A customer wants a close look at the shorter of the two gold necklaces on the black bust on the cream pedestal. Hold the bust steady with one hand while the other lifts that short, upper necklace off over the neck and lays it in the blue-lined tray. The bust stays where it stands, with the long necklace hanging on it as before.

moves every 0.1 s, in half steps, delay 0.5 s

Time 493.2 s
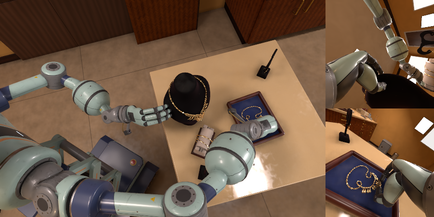C566 R581718325510599511594486532007t518531606i518562608m506544565r490542558e503640250 L492678328596503526482579559026t515474624i521435625m504430626r487435622e373693375

R496506495
R495506494e502496540
R495504494e502494543
R496498495e503506532 L497498497
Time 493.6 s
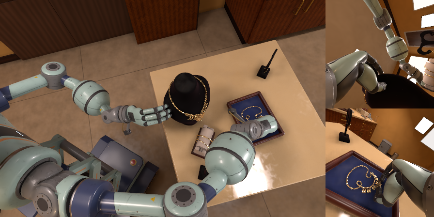C566 R581718325510599511594486532007t518531606i518562608m506544565r490542558e503640250 L492678328596503526482579559026t515474624i521435625m504430626r487435622e373693375

hold
Lt501496499
hold
hold
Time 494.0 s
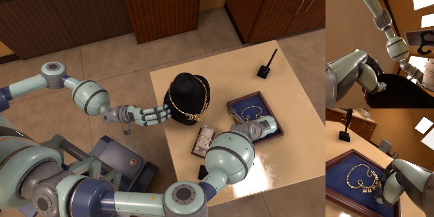C566 R581719325510599511594486532007t518531606i518563608m506544565r490542558e503639251 L492678328596503526482579559026t515474624i521435625m504430626r487435622e373693375

hold
hold
R496496495t500501500i500498499m500500501 Lt500498500i500501500m500503499
Rt500497501i500502500m500499504r500499503 Lt500499500i500499500m500500501r500500501
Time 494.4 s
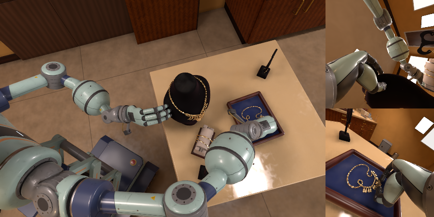C566 R581719325510599511594487532007t518531606i518563608m506544565r490542558e503640250 L492678328596503526482579559026t515474624i521435625m504430626r487435622e373693375

R496496495t499492501i499508500m500500506r500499505 Lt500501500m500499500r500499500
Rt499491501i499510500m500500506r500500507 Li500499500r500499500
Rt499491502m500500506r500499506 Lt500502500i500499500m500499499r500498499
R495496494t499494500 L497498497i500498500
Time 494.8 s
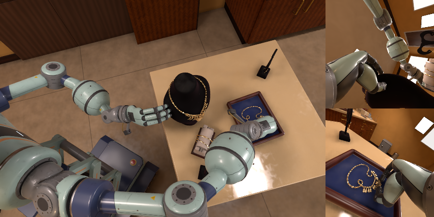C566 R581719325510599511594487532007t518531606i518563608m506544565r490542558e503640250 L492678328596503526482579559026t515474624i521435625m504430626r487435622e373693375

R495486494 L484496493t500505500i500495500m500495500r500495500
R494470492501500502500 L467496488t500509500i500489500m500493500r500489500
R491450492505498503500t500501499 L449492485t500512501i500487501m500490500r500487500
R484438490509498505500t500502500 L436488482t500513500i500487500m500490499r500486500
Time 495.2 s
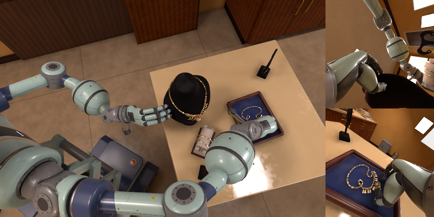C566 R581719325510599511594486532018t517524607i517571608m506544571r490541564e503640250 L492678328596503526482579559029t515475624i521434625m504428626r487434622e373693375

R476430483515500509500 L431480482t500513500i500488500m500489499r500487500e465498526
R469428479519498513500 L432472483t500512500i500488500m500489500r500487500e467488530
R464426475522498518500 L435458487t500512500i499488500m500489500r500488500e469480531
R459426472527498520500 L437450490e470476533
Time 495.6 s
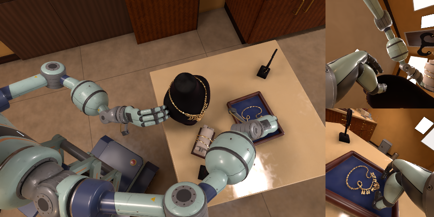C566 R581715325509599512594487532023t516519607i517572608m506544574r490540566e502639247 L488678327596503526481579559042t515481624i522426625m504422626r487426622e369695377

R454424473531496521500 L448452494r500495500
R454428473528496521500 L462466495r500498500
R462442476522496518500 L482480497
R475462482516498513500 L495492497
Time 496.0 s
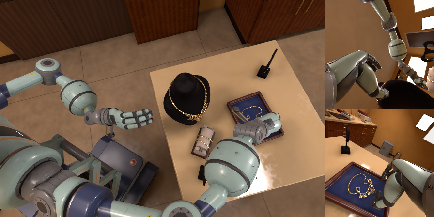C566 R576701323502597523594490532022t516521607i517572608m506544574r490540566e500641234 L473674324596503526482579559073t515497624i522410626m504409625r487409622e363693383

R485480489
R491492492503500503500
hold
hold
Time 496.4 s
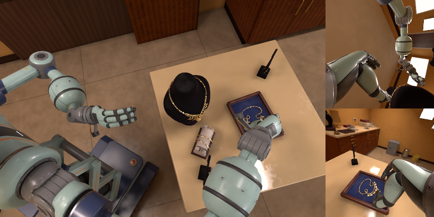C566 R567685319488590543594497533022t516521607i517572608m506544574r490540566e497652222 L464666323596503526482579559084t515503624i521404625m504403625r487403622e360689386

hold
hold
hold
hold
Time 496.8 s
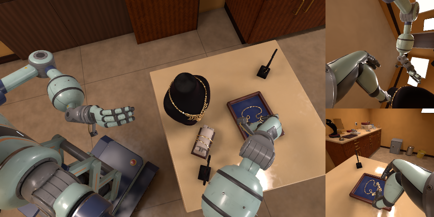C566 R565682318483586547594500533022t516521607i517572608m506544574r490540566e496655220 L464665323596503526482579559084t515503624i521404625m504403625r487403622e360689386

R493498495
hold
hold
hold
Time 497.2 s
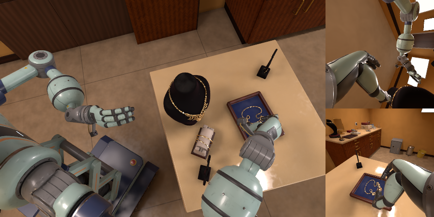C566 R565682318483586547594500533022t516521607i517572608m506544574r490540566e497655221 L464665323596503526482579559084t515503624i521404625m504403625r487403622e360689386

hold
hold
hold
hold
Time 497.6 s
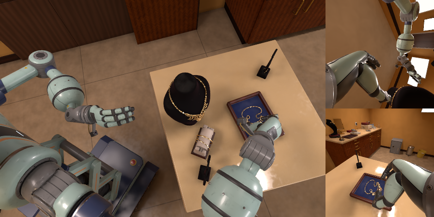C566 R565682318483586547594500533022t516521607i517572608m506544574r490540566e497655221 L464665323596503526482579559084t515503624i521404625m504403625r487403622e360689386

done
